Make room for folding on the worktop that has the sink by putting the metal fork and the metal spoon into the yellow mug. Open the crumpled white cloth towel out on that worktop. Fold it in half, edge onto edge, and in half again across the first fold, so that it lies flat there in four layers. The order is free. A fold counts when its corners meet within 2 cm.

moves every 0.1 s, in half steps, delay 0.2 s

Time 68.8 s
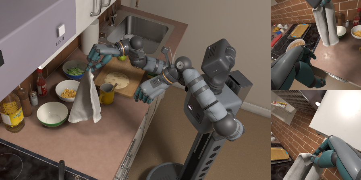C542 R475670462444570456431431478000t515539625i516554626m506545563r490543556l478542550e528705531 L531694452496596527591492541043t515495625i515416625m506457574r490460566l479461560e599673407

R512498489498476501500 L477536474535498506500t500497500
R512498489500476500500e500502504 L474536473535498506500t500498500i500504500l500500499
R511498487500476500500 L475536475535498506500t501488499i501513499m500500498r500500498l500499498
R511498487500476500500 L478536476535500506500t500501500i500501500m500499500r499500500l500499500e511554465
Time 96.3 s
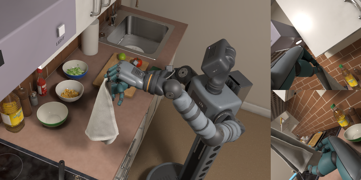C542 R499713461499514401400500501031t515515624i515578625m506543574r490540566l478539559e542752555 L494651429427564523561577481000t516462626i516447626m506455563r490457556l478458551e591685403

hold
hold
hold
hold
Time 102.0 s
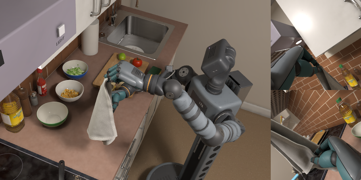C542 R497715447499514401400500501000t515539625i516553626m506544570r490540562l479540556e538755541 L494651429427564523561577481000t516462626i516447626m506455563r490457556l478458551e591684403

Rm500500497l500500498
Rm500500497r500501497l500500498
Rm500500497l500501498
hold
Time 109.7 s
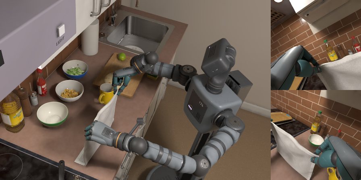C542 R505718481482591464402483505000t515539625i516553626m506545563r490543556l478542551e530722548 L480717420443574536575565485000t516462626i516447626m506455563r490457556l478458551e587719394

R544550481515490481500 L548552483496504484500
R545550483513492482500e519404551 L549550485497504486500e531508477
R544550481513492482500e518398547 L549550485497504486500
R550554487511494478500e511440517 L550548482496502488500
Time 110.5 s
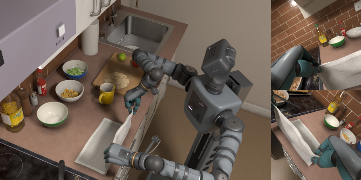C542 R525741473511598483401510492000t515539625i516553626m506545563r490543556l478542551e530710548 L502740411460585534585548479000t516462626i516447626m506455563r490457556l478458551e604725382

R549546481510496493500e493492458 L552548483497502495500
R549546481510496493500e493498454 L550548482496502493500
R550548482511496492500e492508447 L550548482498502492500
R549548481511496492500e493514445 L550548482498502492500
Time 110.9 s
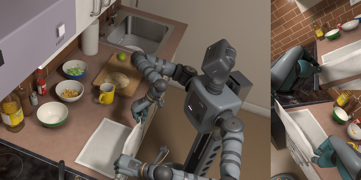C542 R536752469518598492402517490000t515539625i516553626m506545563r490543556l478542551e529708539 L513752407465588533587543477000t516462626i516447626m506455563r490457556l478458551e615729379

R547546482510496490500e498506449 L548546483496502493500
R538536486508498494500e500494462 L539536488497502495500
R526524493504498495500e502496474 L528524494
R514512497503498496500 L515512499499500498500
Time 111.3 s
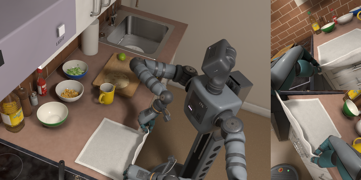C542 R547763464524597501404524489000t515539625i516553626m506545563r490543556l478542551e527709527 L524762403470590532589538475000t516462626i516447626m506455563r490457556l478458551e624731377

hold
hold
hold
hold
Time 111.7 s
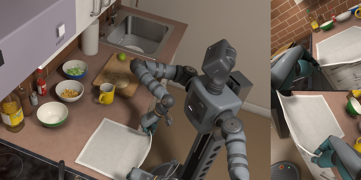C542 R549765463526597503404526489000t515539625i516553626m506545563r490543556l478542551e528709523 L527765402471590531589537475000t516462626i516447626m506455563r490457556l478458551e628732377

L499498503
R500500504 L496498505
hold
hold
hold
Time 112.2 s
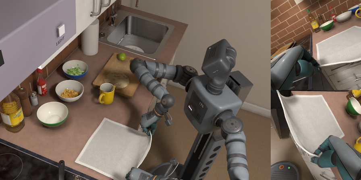C542 R549765464526597503404526489000t515539625i516553626m506545563r490543556l478542551e528709523 L526765402471590531589537475000t516462626i516447626m506455563r490457556l478458551e627732377

hold
R490488507499504503500 L489488508497502499500
R475474513498508505500 L476474515494502497500
R463462520497510506500 L464460522488500495500
R459454524495512507500 L453452523486500494500
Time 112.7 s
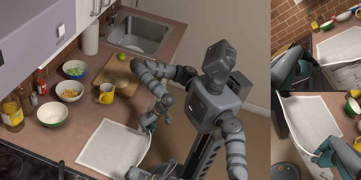C542 R547763464525597502404525491000t515539625i516553626m506545563r490543556l478542551e528708524 L524763403472591530589536474000t516462626i516447626m506455563r490457556l478458551e625732377

R452452526496514509500e507472539 L450450525486502496500
R451456527497516511500e512462539 L448454526488502495500
R447462528495516512500e513472541 L443462526488500495500
R442472531496516514500e510490540 L437470527487500498500
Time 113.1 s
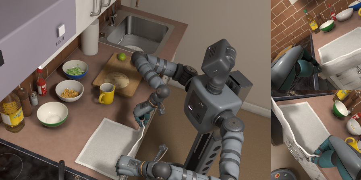C542 R537753469519598497402519500000t515539625i516553626m506545563r490543556l478542551e529703532 L513753407476595522591530470000t516462626i516447626m506455563r490457556l478458551e613727379

R438488533497514515500 L432484530488500499500
R436500532497512515500 L432500530491500500500
R437512531498512513500 L434512529493500504500
R438522529499510512500 L436520530495500507500
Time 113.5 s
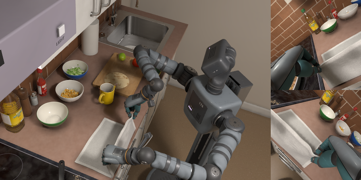C542 R523749475507599492401508510000t515539625i516553626m506545563r490543556l478542551e531700542 L499749412479597514591525467000t516462626i516447626m506455563r490457556l478458551e597722386

R443530526500508509500 L443528526495500507500
R449536523501508506500 L450534525498500508500
R456540519500506504500 L457540521500498509500
R461542516499504503500 L463544515503498510500
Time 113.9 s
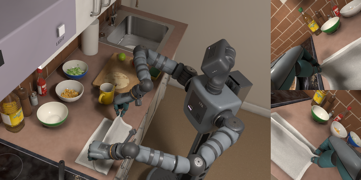C542 R508754481500600491402502518000t515539625i516553626m506545563r490543556l478542551e532705548 L484754418475596510590527466000t516462626i516447626m506455563r490457556l478458551e584723396

R466542516 L467544515503500510500
R469540514500502500500 L474540514503500510500
R476536511500502500500 L479536511503500510500
R484532509 L484530509503500510500
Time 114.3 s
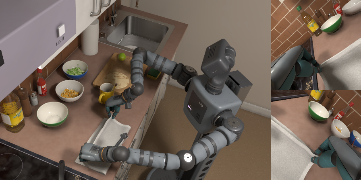C542 R499764485499600491402500521000t515539625i516553626m506545563r490543556l478542551e532710551 L475764422469594512588533467000t516462626i516447626m506455563r490457556l478458551e577728405

R488528507 L490528507503500510500
R489522506 L496524505502500508500
R496512502 L501512502
L505504502501498502500
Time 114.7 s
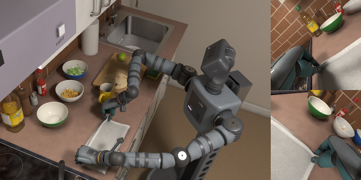C542 R495771487499600491402501521000t515539625i516553626m506545563r490543556l478542551e531714552 L470771424463592514586540467000t516462626i516447626m506455563r490457556l478458551e574734412

hold
R502500499
L507502501
hold
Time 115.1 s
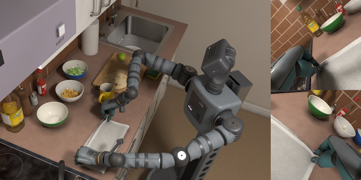C542 R494772487499600491402500521000t515539625i516553626m506545563r490543556l478542551e531715552 L469772424461591514585541468000t516462626i516447626m506455563r490457556l478458551e574735413

R503500496
hold
R504500498
hold
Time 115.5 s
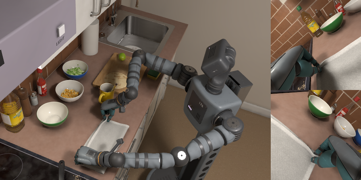C542 R494772487499600491402501521000t515539625i516553626m506545563r490543556l478542551e531715552 L469772424461591514585541468000t516462626i516447626m506455563r490457556l478458551e574735413

hold
R496500502 L502502504503502505500
R491500505 L496502505505502509500
L500502504504500507500
hold
R502498499 L507502501
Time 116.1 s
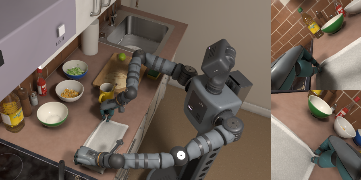C542 R493772487499600491402501521000t515539625i516553626m506545563r490543556l478542551e531715552 L468771424458589516584545468000t516462626i516447626m506455563r490457556l478458551e573735415

hold
hold
Ri504479491 L507500501t501476491i504519492
R502498499t501513495i502488495m500500502r500499502l500499501 L507498501t500485494i502511495m500500502r500501502l500501501
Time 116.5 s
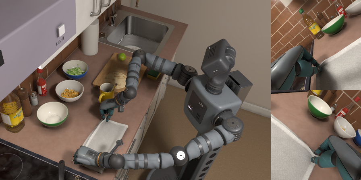C542 R493772487499600491402501521000t515539625i516553626m506545563r490543556l478542551e531715552 L468771425457589517583546469000t516462626i516447626m506455563r490457556l478458551e573736415

R502496499t501495498i500505499m500499507r500499504l501498505 L507496501t499501498i499493500m500501507r500501503l501501503
Rt501483499i499518499m500499507r500498507l501497506 L507494501t499513498i499486499m500501507r500503508l501503506
R503496501t501481499i499520499l501498507 L507492501t499516499i499485499r500501505l501502507
R504494500t500484500m500500502l500499504 L507490501t499517499i499487499m500500502
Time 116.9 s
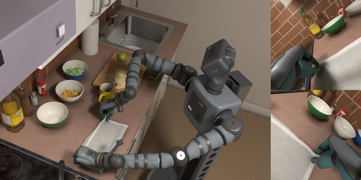C542 R492772487499600491402501521000t515538624i516555625m506544567r490542559l479540554e531715552 L468771425457589517583546469000t516461625i516443626m506456567r490458558l478459553e573736414

Rt499493500i499506500m500500502r500500502 L509492500t499513499i499495500m500500502r500500502
R504494498t500499500m500500504r500500502l500500501 L509490500t500509499m500500502r500500502l500500502
R504478498i500499500 L511478499t500506500i500501500m500500502r500500502l500500501
R505462497t500501500i500499500r500500502 L513462500m500500502r500500502
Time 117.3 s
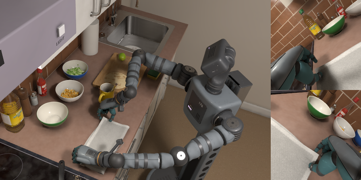C542 R493771488499600491402501521023t515520624i515573625m506544571r490541564l479539559e531715553 L468770425457589517583546469020t515478623i515429625m506456571r490459563l479461559e573735414

R506450490503492501500r500499501 L520450496499500498500t500497501m500500502e510472472
R507448480505482502500 L528444489498502496500t500494501m500500502r500501501
R508458473508474502500 L546442480496502493500
R508470468510468501500 L564446470494504489500
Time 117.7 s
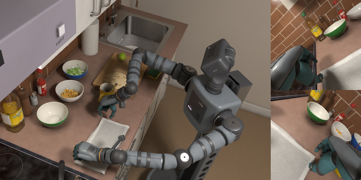C542 R493762486498600492401500517022t515521624i515573625m506544574r490540566l479539559e532712552 L470761424458589516584545468022t515481624i515430625m506457573r490459565l479461560e576732409

R506474465510466501500 L572448466495506487500
R506478465510466501500 L572450466495506487500t500499500
R507480467511466503500e496484475 L571450467495504487500
R507480467511466503500 L569450468495504487500
